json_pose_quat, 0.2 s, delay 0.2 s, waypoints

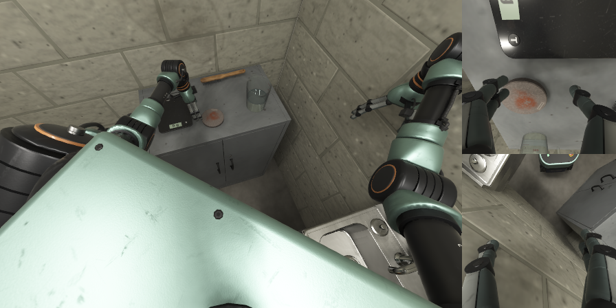R 656 -237 1162, 0 0 -100, 0 100 0, 126, tips 0 -75 146, 12 74 147, -12 74 147. L 550 456 958, 13 -14 -98, 75 66 0, 99, tips 0 59 146, 12 -57 147, -12 -57 147. Camera 110 30 1641, 39 21 -90, 47 -88 0
{"right": {"position": [0.656, -0.237, 1.162], "rotation": [0.001, 0.000, -1.000, 0.001], "gripper": 0.126, "thumb": [0.000, -0.075, 0.146], "index": [0.012, 0.074, 0.147], "middle": [-0.012, 0.074, 0.147]}, "left": {"position": [0.550, 0.456, 0.958], "rotation": [0.087, 0.408, 0.908, -0.039], "gripper": 0.099, "thumb": [0.000, 0.059, 0.146], "index": [0.012, -0.057, 0.147], "middle": [-0.012, -0.057, 0.147]}}

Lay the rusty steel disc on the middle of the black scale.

{"right": {"position": [0.657, -0.236, 1.162]}, "left": {"position": [0.553, 0.441, 0.954], "rotation": [0.085, 0.409, 0.907, -0.041], "gripper": 0.126, "thumb": [0.000, 0.076, 0.145], "index": [0.012, -0.074, 0.146], "middle": [-0.012, -0.074, 0.146]}}
